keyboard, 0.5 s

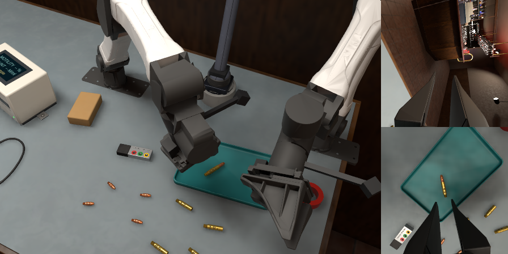R 53 629 491, 21 97 13, 59 -2 -80, 23. L 151 503 229, -42 18 -89, -42 -91 2, 30. Camera 736, 1 75 66, 100 -1 0

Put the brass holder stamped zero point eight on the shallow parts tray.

esc
